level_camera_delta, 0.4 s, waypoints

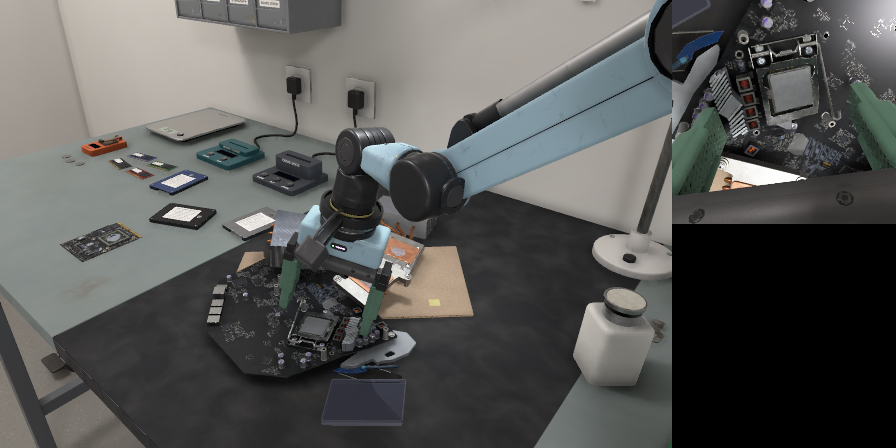R -13 397 512, -20 98 5, -94 -20 26, 94. Camera 443, 0 48 88, 100 0 0

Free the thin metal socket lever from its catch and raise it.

R498486500499509504460
